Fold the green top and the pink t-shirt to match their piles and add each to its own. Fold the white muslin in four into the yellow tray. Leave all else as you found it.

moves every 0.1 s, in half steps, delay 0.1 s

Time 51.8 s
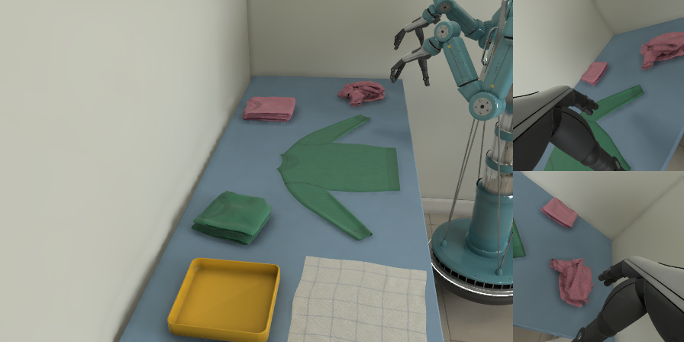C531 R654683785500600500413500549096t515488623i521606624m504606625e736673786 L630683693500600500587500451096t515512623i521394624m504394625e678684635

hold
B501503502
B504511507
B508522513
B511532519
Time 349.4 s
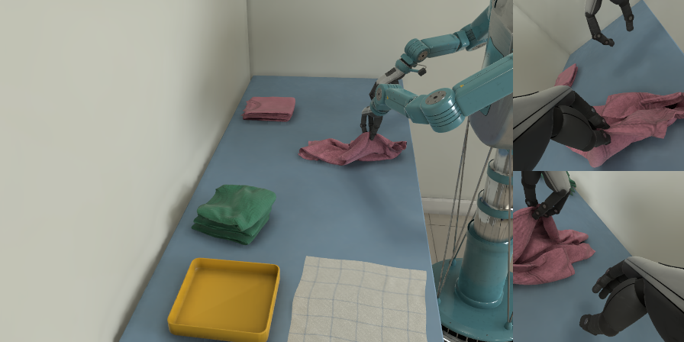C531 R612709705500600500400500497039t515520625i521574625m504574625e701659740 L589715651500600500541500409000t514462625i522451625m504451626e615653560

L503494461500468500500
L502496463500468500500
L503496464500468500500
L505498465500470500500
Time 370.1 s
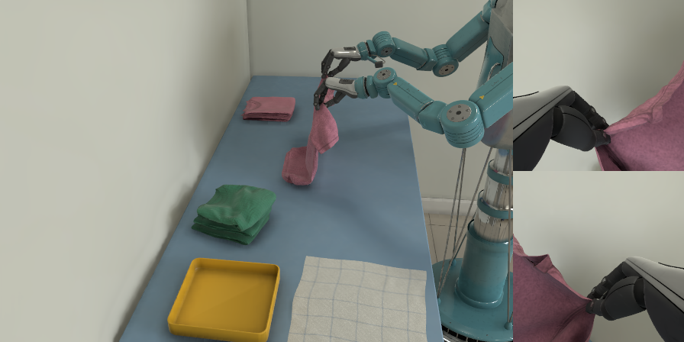C531 R553671683442582501418442500000t516541625i522553626m504545624e663671709 L541671620446582520577558471000t514461625i522452625m504451626e619651537

L498500499
hold
L501500498
R513512497500500497500 L513512497500500497500
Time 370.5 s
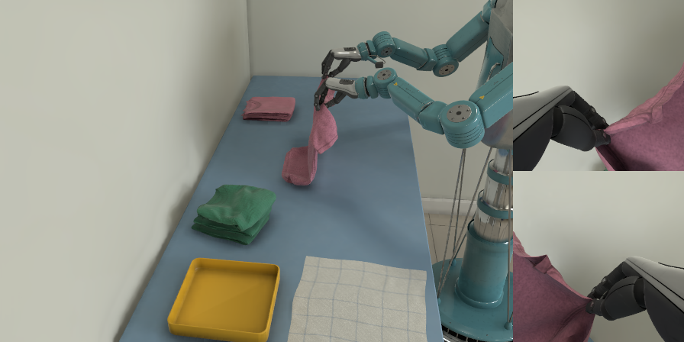C531 R552671683443582501418443500000t516541625i522553626m504545624e663671709 L541671619446582520577557471000t514461625i522452625m504451626e619650537

R529528495499500494500 L529530495498500493500
R542540493499500492500 L541540494496500492500
R543542491499500492500 L542542493498500493500
R540544491499500492500 L542544493498500493500
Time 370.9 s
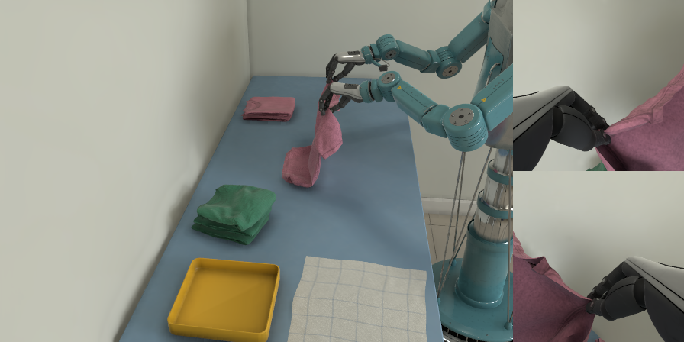C531 R560678682447585500415447501000t516541625i522553626m504545624e669674710 L548678618450585519579553470000t514461625i522452625m504451626e622654535

R540544491501500493500 L540544491498500493500
R542544493501500493500e537512504 L542544493498500493500
R542544493501500493500e537512504 L542544493498500493500
R542544493501500493500e537512502 L542544493498500493500
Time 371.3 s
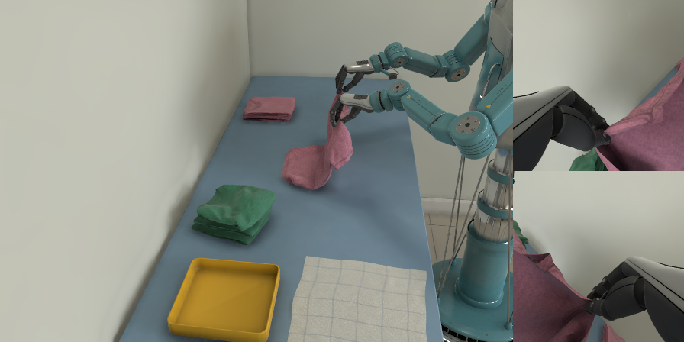C531 R569687680451587501413451500000t516541625i522553626m504545624e677677710 L557687616454587517582549470000t514461625i522452625m504451626e627657532

R540544491499500492500e537512499 L542544493496500492500
R540544491499500492500e537512499 L540544491496500492500
R539544493501500493500e537510499 L541544494498500493500
R542544493501500493500 L541544494498500493500
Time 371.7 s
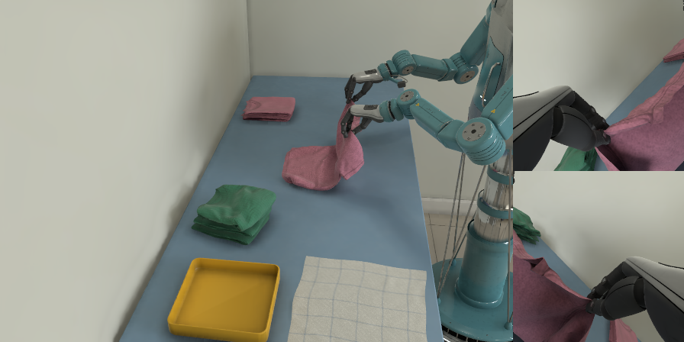C531 R576696679455589500411455501000t516541625i522553626m504545624e685680710 L565696615458590516584544469000t514461625i522452625m504451626e631661530

R541544494501500493500 L540544491497500495500
R539546493501500493500 L540544491497500495500e519512492
R539546493499502494500 L541546494498498493500e518512494
R540546491499502494500 L539546493498498493500
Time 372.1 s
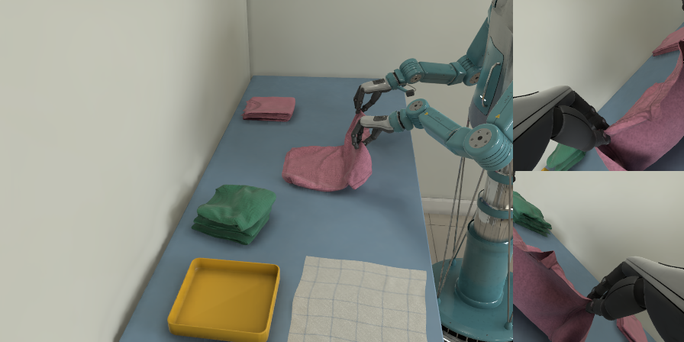C531 R585705677460591501409460501000t516541625i522553627m504545624e693682709 L573705613462591514586541468000t514461625i522452625m504451626e635664529

R539546493499502494500 L539546493498498493500
R538544492501502493500 L538546495498498493500
R535544492501502493500 L535544495
R533542494499502494500 L533542494498498496500
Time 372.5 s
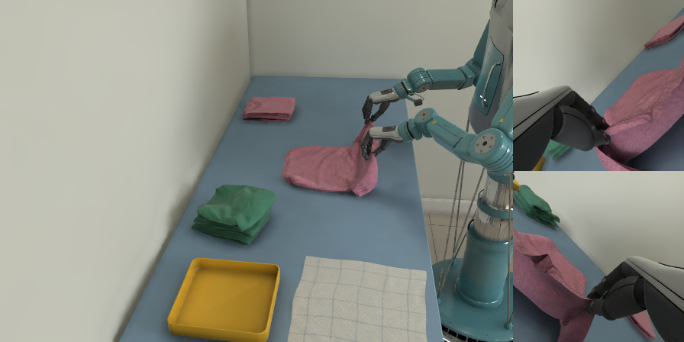C531 R594716675464593501407464502000t516541625i522553627m504545624e700683706 L582716612466593512588536469000t514461625i522452625m504451626e640667528

R533540494499502494500 L533540494497498495500
R532538495499502494500 L532538495497498495500
R531536494499502494500 L531536494498498496500e513508500
R529534495 L529534495499498494500
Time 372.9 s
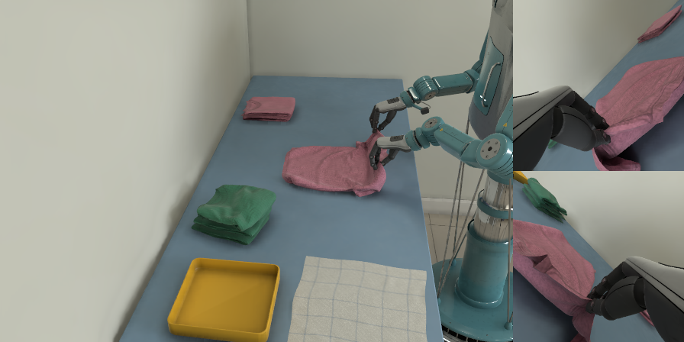C531 R601724674468595501405468504000t516541625i522553627m504545624e706684704 L589724611469595510590532470000t514461625i522452625m504451626e644670529

R528532494500502497500 L528530494
R527530496501502496500 L527528496500498497500
R525526494501502496500 L525526494500498497500
R524522496500502497500 L524524496498498496500
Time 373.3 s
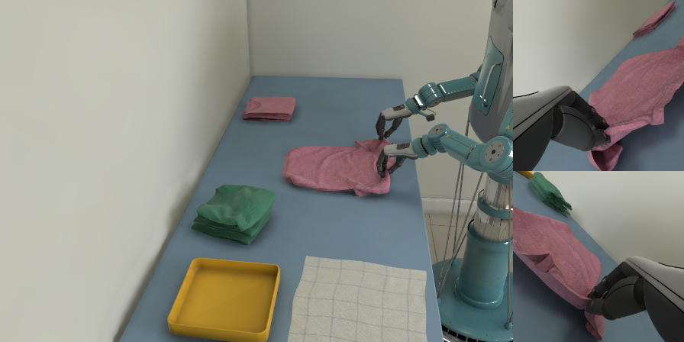C531 R607730673470595502405470505000t516541625i522553627m504545624e711684701 L595730609472595510591530471000t514461625i522452625m504451626e648672528

R524522496500502497500 L524522496
R521520496500502497500 L522520498498498499500
R519520495 L521518496
R518518497498502499500e513498497 L518516497500498497500
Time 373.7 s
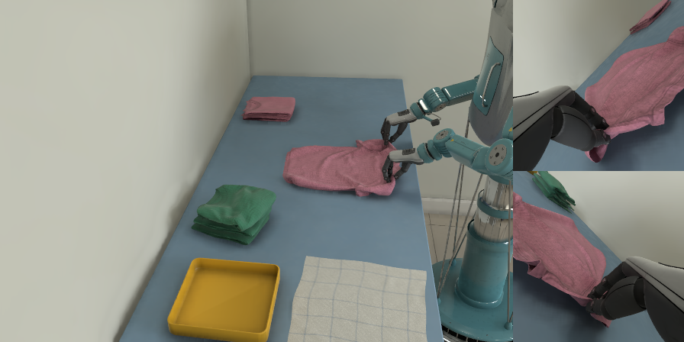C531 R611734672472596502404472506000t516541625i522554627m504545624e714684699 L599734609473596508591529471000t514461625i522452625m504451626e651673529

R515514497 L517516495500498497500
R511510499501502498500 L511510499
hold
L500502500
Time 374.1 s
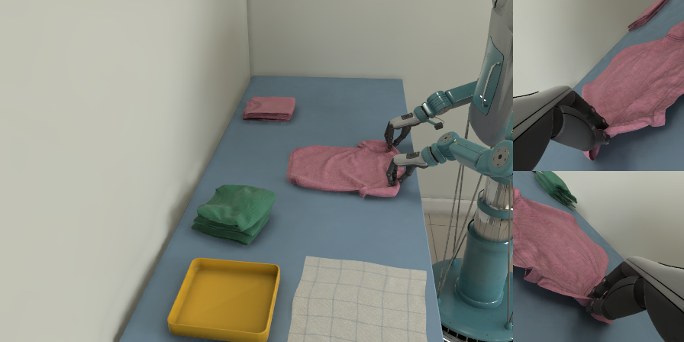C531 R614737672473596503404472507000t516541625i522554627m504545624e716684698 L602736608474596508592528472000t514461625i522452625m504451626e652674529

hold
hold
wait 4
R500500500498500499500 L500498500498498499500i496523487
R500500500500500497500t502525487i497482491m501498497 L500500500500498497500t504473487i497515492m501506495
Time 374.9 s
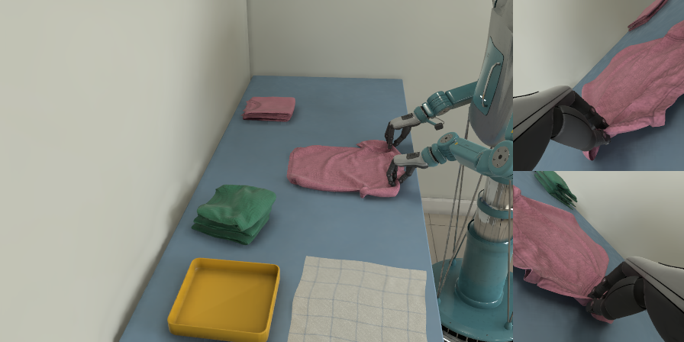C531 R614737672473596502404473507000t516541625i522554627m504545624e716684698 L602737608474596508592527472000t514461625i522452625m504451626e652674529

R500500500499500494500t500502497i499500498m500513501 L500500500499500494500t502496497i499495500m500491499
R501500498499500494500t499483500i499515499m500523502 L501500498498500493500t501515500i500480501m500482501
R503500500498500493500t498479500i499517500m500521502 L501498498498500493500t502519500i499479501m500479500
R503500500499500492500t499479501i498518499m500518500 L502500501498500493500t502520500i499480499
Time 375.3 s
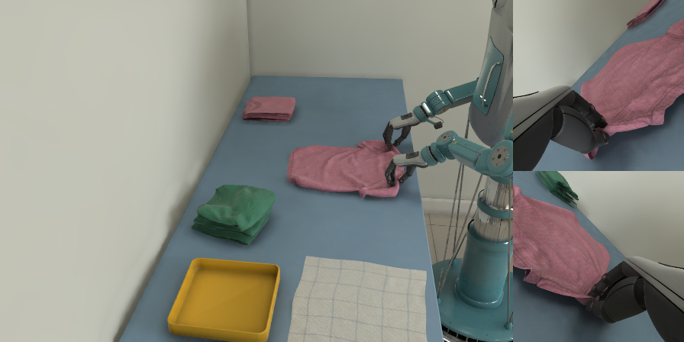C531 R614737672476597502403476508011t516535624i522561626m504561625e715684699 L602737608478597507593523473011t514466624i522441626m504439626e651674529

R501498498501500493500t499491500i499508499m500508499 L502500501498500493500t500509500i500491499
R501500498501500493500t500498500i499502499m500504500 L502500501498500493500t500502500i500497500m500498500
R502500501499500494500i500499500 L501500498
L501500498498500496500i500501500
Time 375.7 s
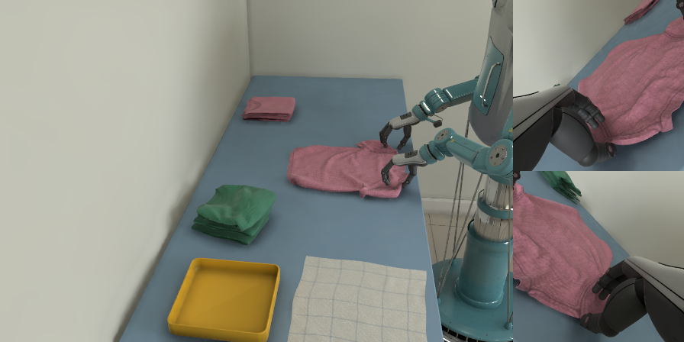C531 R614737671482598502402482508036t515521624i521572625m504572625e713684700 L603737608482598505594519472036t515479624i521427626m504428626e650673529

R500500500500500497500
hold
hold
hold
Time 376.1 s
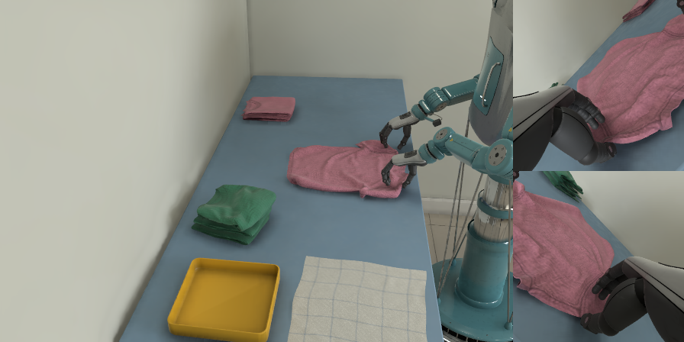C531 R615737671483599502402483508035t515522624i521572625m504572625e712684700 L603737608483599505594517472035t515478624i521428625m504428626e650673529

R504490501 L503490500500500497500
R506478502500500497500 L505478497499500494500e488490490
R507466503499500492500 L505466494498500493500e484484485
R508460506499500489500 L506460492498500493500e484482485
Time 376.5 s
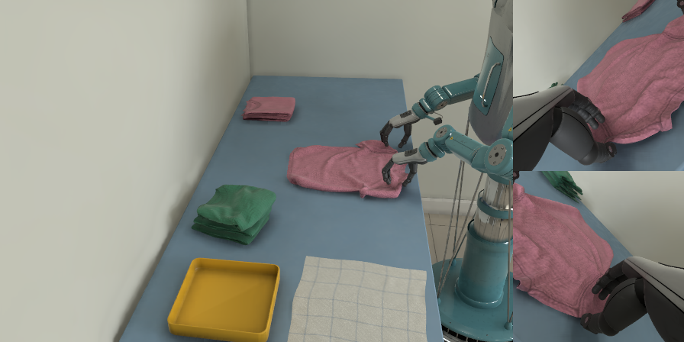C531 R616733672485599501401485508035t515522624i521572625m504572625e712684702 L604733607487599504595514472035t515478624i521428625m504428626e648672528

R505454509500498490500 L502454488498502490500e484480482
R502452514499496492500 L496452486498504490500e482478481
R496452517499496492500 L490452484496504492500e479474481
R491454521499496492500 L483454483498504493500
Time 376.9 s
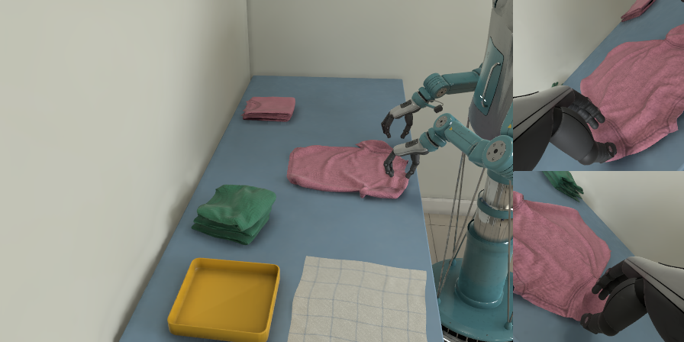C531 R617724674491600500401491506035t515522624i521572625m504572625e709682707 L604724605492600503595509470035t515478624i521428625m504428626e644667524

R487456526501494493500 L479458481498504493500
R483458527501494493500 L475460480498504493500
R482462529501496493500 L472462480498504493500
R480468528499498494500 L471468482498504493500
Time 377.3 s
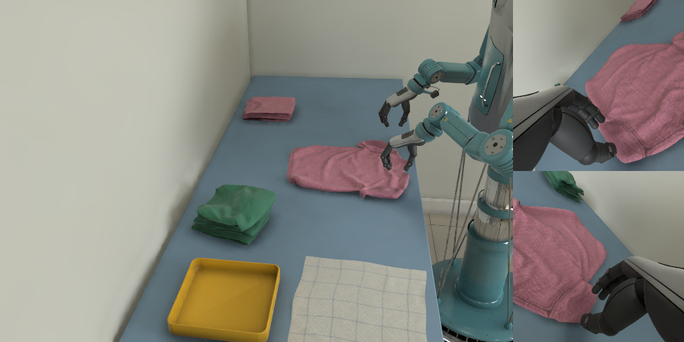C531 R614714680497600500400497502035t515522624i521572625m504572625e703680713 L599714600497600501594503467035t515478624i521428625m504428626e640661520

R481476523499498494500 L474476484498504496500
R485484519 L479482488
R491490511500498497500 L489490494
L497496497500500497500
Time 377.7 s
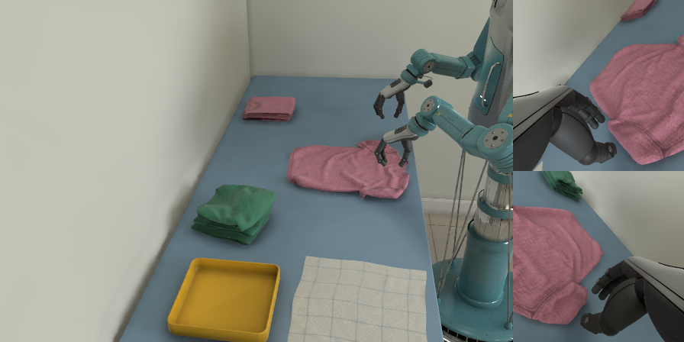C531 R611710684500600500400500501035t515522624i521572625m504572625e698679716 L595710598499600500594501465035t515478624i521428625m504428626e638657518

R500500500
L500500500500500500500
hold
hold
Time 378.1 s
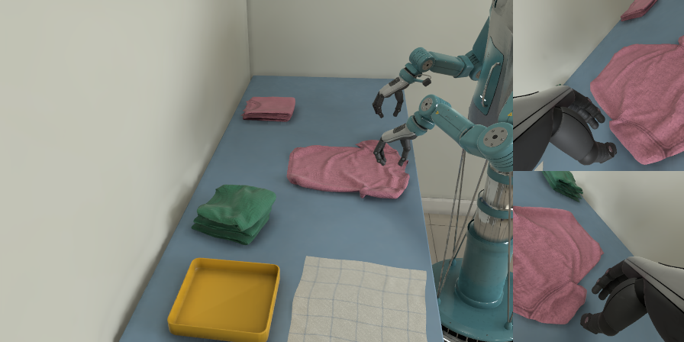C531 R611710684500600500400500501035t515522624i521572625m504572625e698679716 L595710598500600500594500465035t515478624i521428625m504428626e638657518

B504500500
B517500500
L497502500 B532500500
B544500499
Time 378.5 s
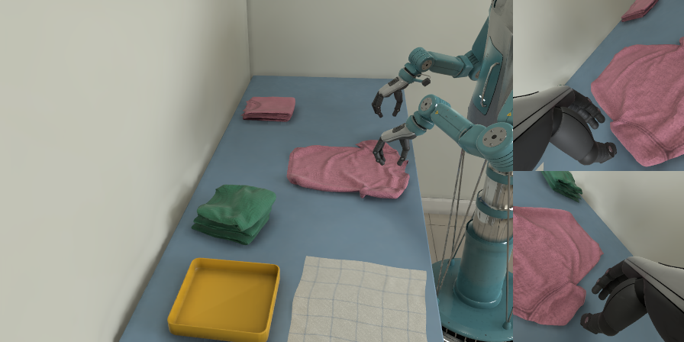C531 R607710685500600500400500501035t515522624i521572625m504572625e692679717 L591710599499600500594501465035t515478624i521428625m504428626e631657519

B547500499
B541500500
B526500500
hold
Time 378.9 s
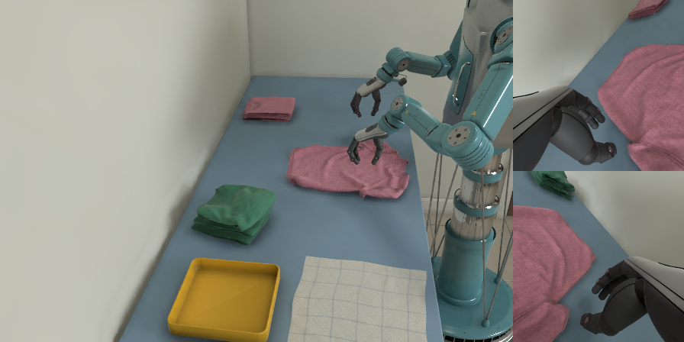C531 R586711689501600500400501501035t515522624i521572625m504572625e675679720 L570711603500600500594500465035t515478624i521428625m504428626e614657523

hold
hold
hold
hold
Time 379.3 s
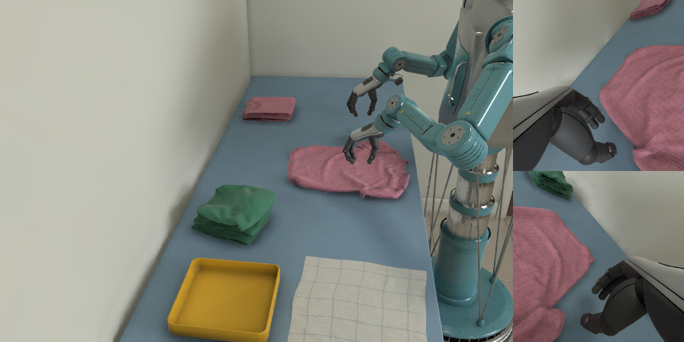C531 R588710688500600500400500501035t515522624i521572625m504572625e675679720 L572710602500600500594500465035t515478624i521428625m504428626e614657523

hold
hold
hold
hold
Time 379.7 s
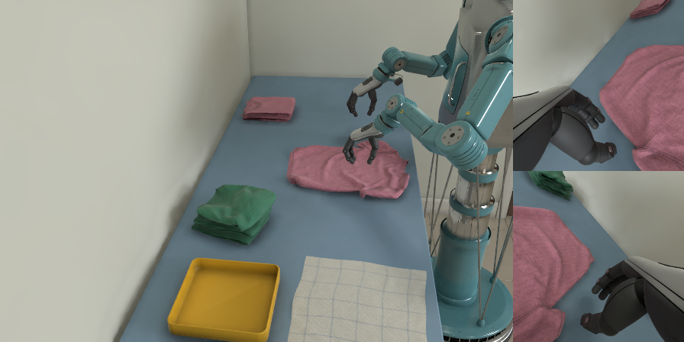C531 R588710688500600500400500501035t515522624i521572625m504572625e675679720 L572710602500600500594500465035t515478624i521428625m504428626e614657523

hold
R500498500 L500498500
Re496510502 Le496508499
Re492520504 Le493514497
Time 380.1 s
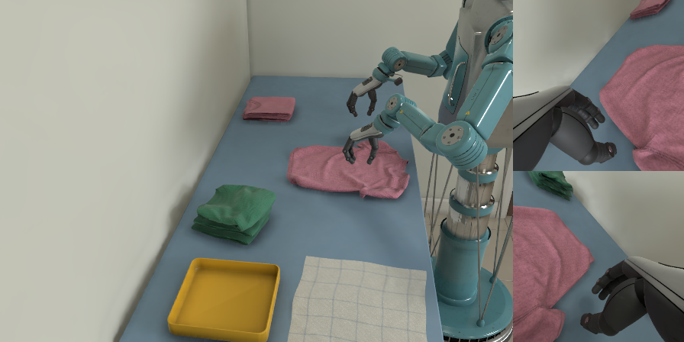C531 R587710688500600500400500501035t515522624i521572625m504572625e675679720 L571710602500600500594500465035t515478624i521428625m504428626e614658523

Re489526504 Le491520495
Re488528506 Le490522497
Re485532506 L500498500e487526497
R500498500e479536506 Le484528497
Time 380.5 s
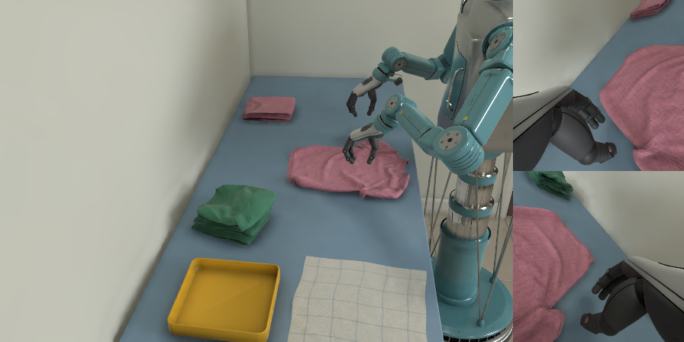C531 R587710688500600500400500501035t515522624i521572625m504572625e672685721 L571710602500600500594500465035t515478624i521428625m504428626e612662522

Re478540505 Le484530497
Re475540506 Le483532499
Re473540504 Le483532499
Re473540504 Le482532501
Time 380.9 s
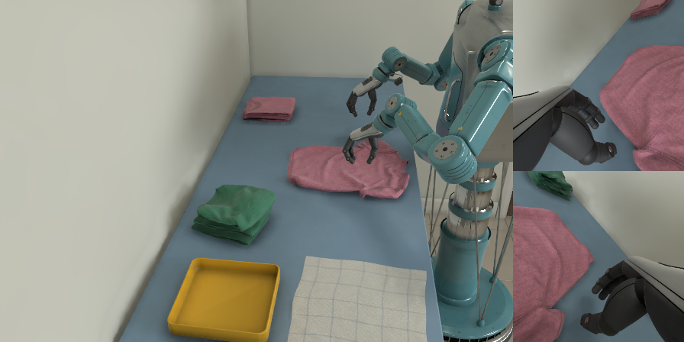C531 R587710688500600500400500501035t515522624i521572625m504572625e668694723 L571710602500600500594500465035t515478624i521428625m504428626e609669521

Re473536504 Le482528501
R500500500e473532504 Le483526502
Re478528502 L500500500e486522502
Re482524501 Le487520503
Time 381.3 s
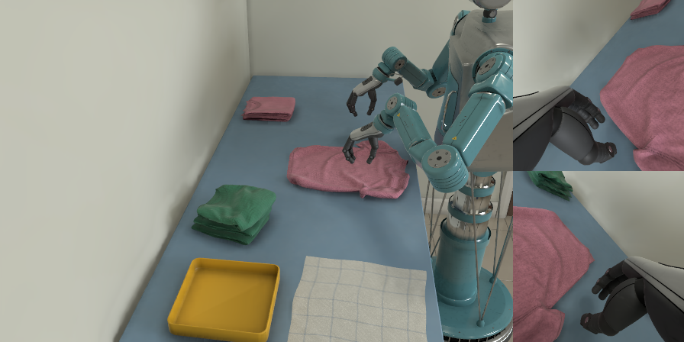C531 R587710688500600500400500501035t515522624i521572625m504572625e662701723 L571710602500600500594500465035t515478624i521428625m504428626e605674522

R500502500e484518500 L500502500e490514502
Re492510501 Le494510501
hold
hold
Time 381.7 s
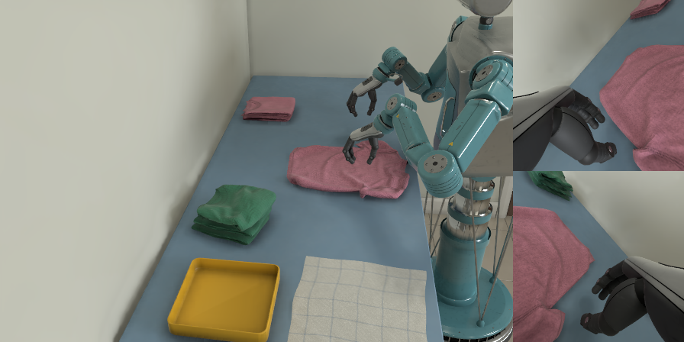C531 R587710688500600500400500501035t515522624i521572625m504572625e660703723 L571710602500600500594500465035t515478624i521428625m504428626e604676522

hold
R500502490500494500500t500501500m500499500 L493502499500502500500t500499500m500502499
R500502477500490500500i500501500 L483500499500506500500t500498500i500501500
R501500467500486500500t501508498i500496499m500497499 L477500497500510500500t500491498i500505499m500504499
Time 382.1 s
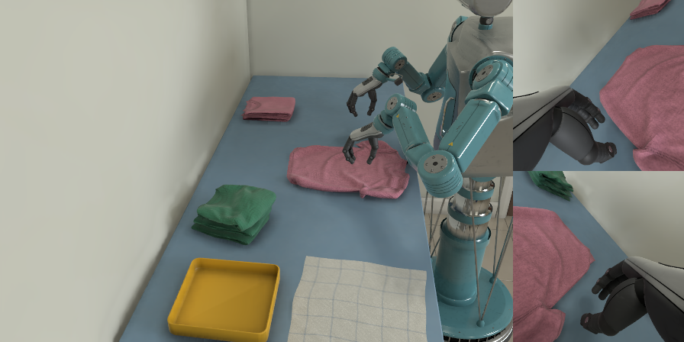C531 R588710686500600500400500497035t515522624i521572625m504572625e660703723 L570710602500600500593500463034t515478624i521428625m504429625e604676521

R500500462500484500500t500502500i500499500m500498500 L473500496500512500500t500499500i500501500m499500500
R501502457500480500500t500503500i500499500m500499500 L470500496500512500500t500492499i500505500m500502500
R502502453500476500500t501512498i500493499m500496499 L465500495500512500500t500502501i500500501m500500501
R503502446498474499500t500500501i500498500m500498500 L463500496500516500500t500497500i500502500m500501500
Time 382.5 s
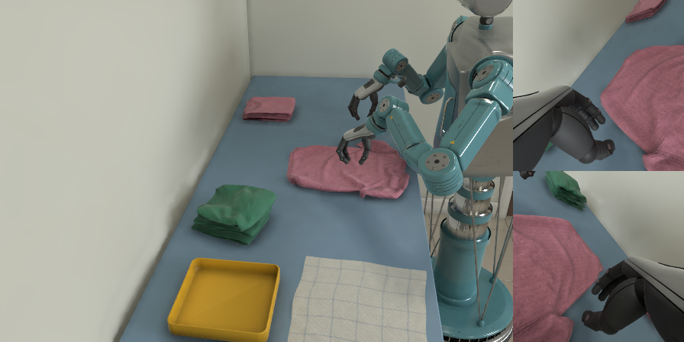C531 R588711679500600500401500486029t516526624i521570625m504570625e656704721 L565710602500600500590500456026t515472624i521432625m504431625e603673520

R501502439500472500500t500506499i500496500m500497500 L461498494500518500500t500504501i500498500m500499500
R501504434500470500500t499494501i500502501m500501501 L458498495500518500500
R501504434500470500500 L457500496500518500500
R501506434498468499500m500501500 L458500497500520500500
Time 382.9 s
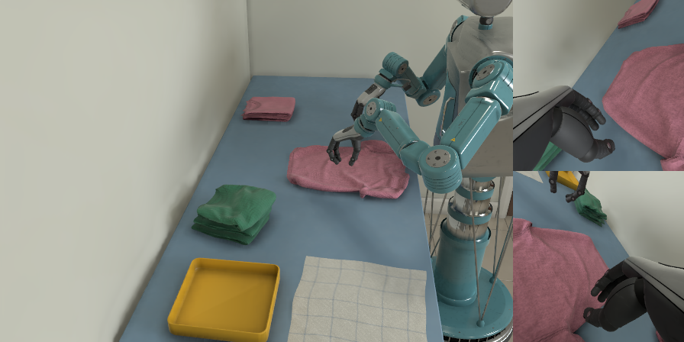C531 R588711664500600501407501463024t515528624i521567625m504568625e651705716 L555710601500600500583500444029t515475625i521431625m504430625e602671519

R501504432497468500500 L461500497500520500500
R502504430497472500500 L463500498502518501500
R501506432500476500500 L464502500502516501500
R501508432500478500500 L466500501500516500500
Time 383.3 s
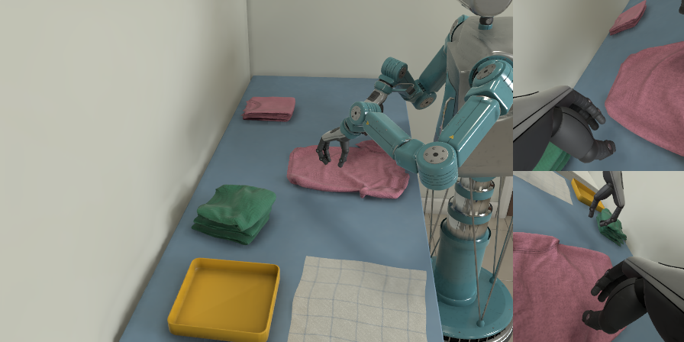C531 R589712650500600500417501445027t515526624i521568625m504568625e645705710 L547710600500600500574500433030t515475625i521431625m504430625e600669520

R501508432500480500500 L466500501500516500500
R503508433500480500500 L466502501500516500500
R500510433499480502500e464488484 L466502501500514500500
R500512433497480500500e454476499 L469502501500514500500
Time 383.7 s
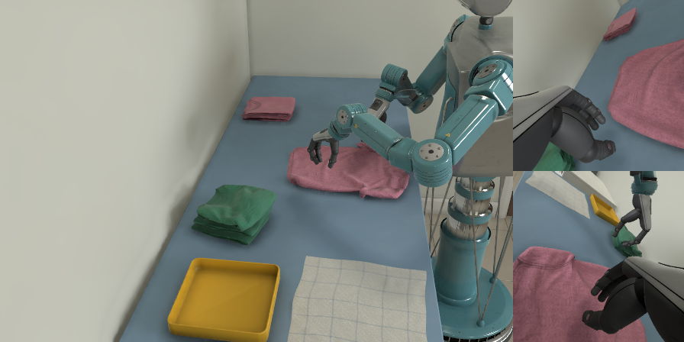C531 R589714637500600501425501434027t515526624i521568625m504568625e639704703 L541710600500600500567500426030t515475625i521431625m504430625e597668523

R500514436498480499500e458478492 L470500502500516500500
R501516434498480499500e470488473 L472502503500516500500
R503516433500480500500 L473502501500516500500
R500518433499480502500 L476502501500514500500
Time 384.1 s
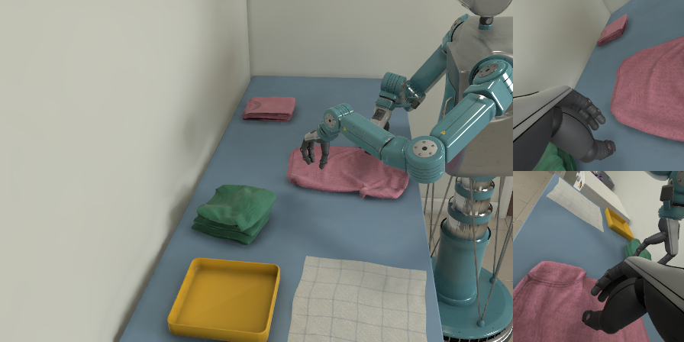C531 R589717623501600500435501424027t515526624i521568625m504568625e632701698 L535710601501600500558500419030t515475625i521431625m504430625e594668527

R499518435499480502500 L478502502500514500500
R499522438498482499500 L480502502500514500500
R500524443498484499500 L485502503502512501500
R499526450499486502500 L489504501502510501500
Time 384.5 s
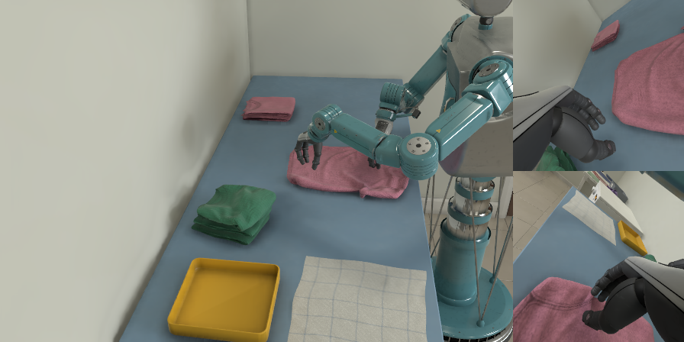C531 R589721610501600500446501416027t515526624i521568625m504568625e629700690 L530711601501600500549500413030t515475625i521431625m504430625e591668531

R500528456499490502500 L490504502500508500500
R498526465500492500500e488492483 L493504502500506500500
R498526470500492500500e479484494 L496504502500504500500
R497522475500494500500e480484496 L497502500500504500500
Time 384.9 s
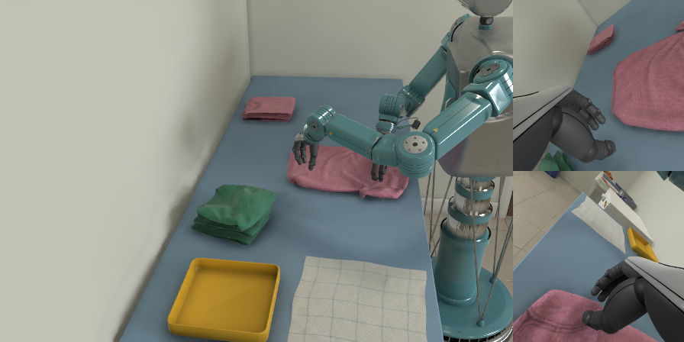C531 R588727601500600501453501412027t515526624i521568625m504568625e626698686 L528712602500600500545500411030t515475625i521431625m504430625e590668532

R499518479498496499500e485488496 L497502500
R499510489
hold
hold
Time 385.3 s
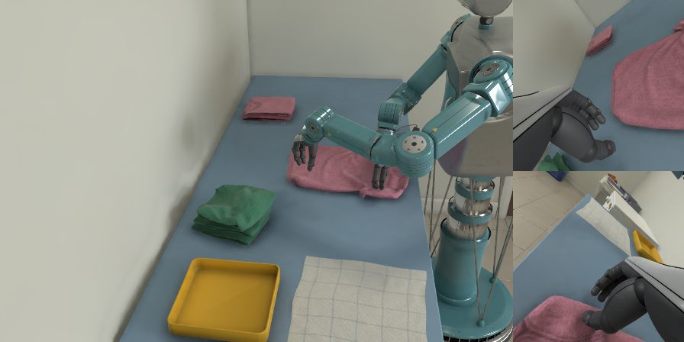C531 R588730598501600500455500411027t515526624i521568625m504568625e624697685 L528712602500600500543500410030t515475625i521431625m504430625e590668533

R503522497e498498506
R504544495e495498509
R503554497e502502507
R500546500
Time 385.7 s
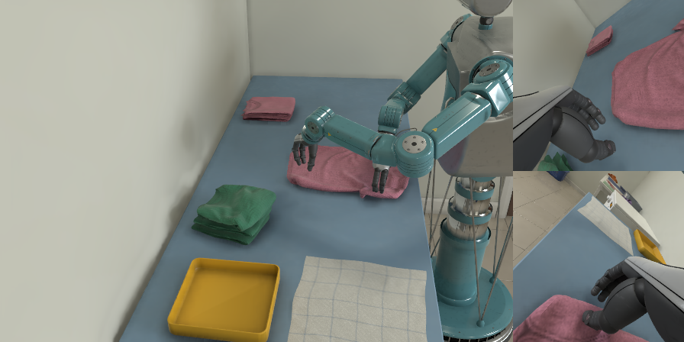C531 R588737597501600500455500411027t515526624i521568625m504568625e624697686 L528712602500600500543500410030t515475625i521431625m504430625e590668533

R502528501
R502512501
Rt500499500
hold
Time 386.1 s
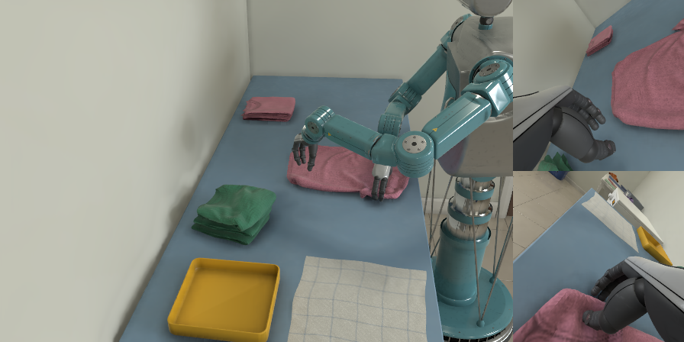C531 R589740597501600500455500411027t515526624i521568625m504568625e625697686 L528712602500600500543500410030t515475625i521431625m504430625e590668533

hold
Rt500503500i500496500m500495500
R500502503
Ri500496500
R500504503t500503500i500496500m500495500
R500504503t500503500i500496500m500495500
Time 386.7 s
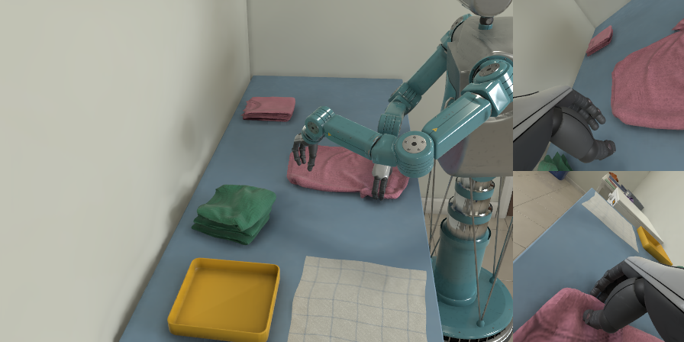C531 R589740597501600500455500411020t515528624i521564625m504563625e625697686 L528712602500600500543500410030t515475625i521431625m504430625e590668533

R502504504t500503500i500495500m500495500
R501504506t500504500i500495500m500495500
Ri500495500m500495500
Rt500504500i500495500m500495500
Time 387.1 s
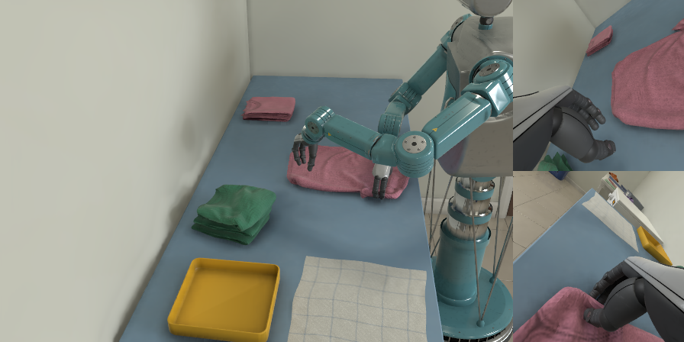C531 R589740598501600500455500411012t515531624i521558625m504557625e625697687 L528712602500600500543500410030t515475625i521431625m504430625e590668533

Rt500504500i500495500m500495500
Rt500504500i500495500m500495500
Rt500505500i500494500m500495500
Rt500506500i500494499m500494500
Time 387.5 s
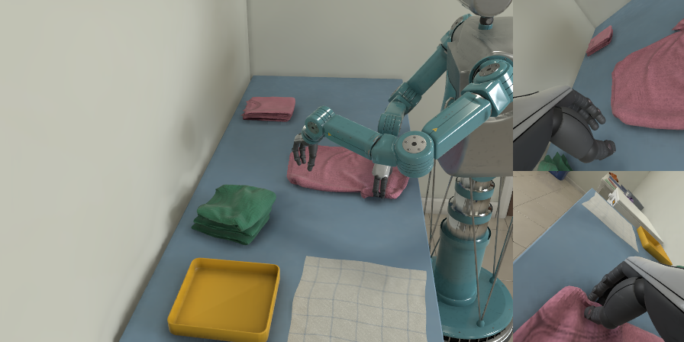C531 R589740598501600500455500411004t515533625i521553626m504551626e625697687 L528712602500600500543500410030t515475625i521431625m504430625e590668533

Rt500502499i500497499m500499499
Rt501516495i499490496m501494497
Rt503529488i497482491m501490494
Rt504538482i497478488m501486493
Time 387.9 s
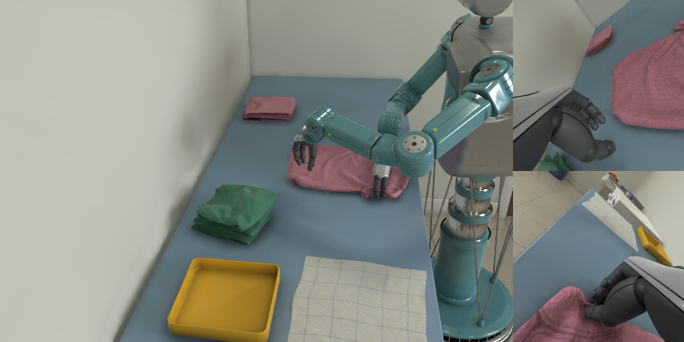C531 R589740598501600500455500411000t515533625i522548625m504549625e625697687 L528712602500600500543500410030t515475625i521431625m504430625e590668533

hold
hold
hold
R500498503499500502500i497477488
R500490503
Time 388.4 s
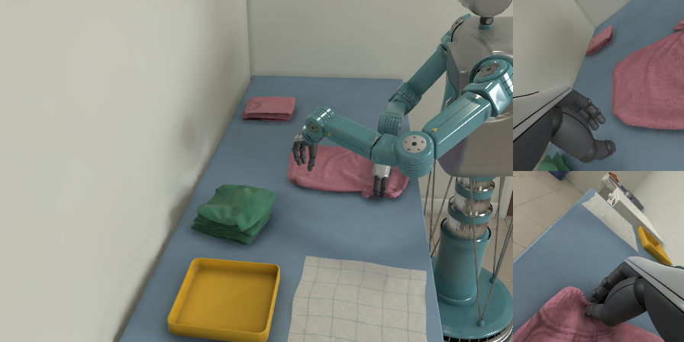C531 R589740598501600500455500411000t515535624i521548625m504548625e625698687 L528712602500600500543500410030t515475625i521431625m504430625e590668533

R500482503496500502500
R500476503495500503500t504537482
R501472506495500503500
R502470507495500503500i497477487
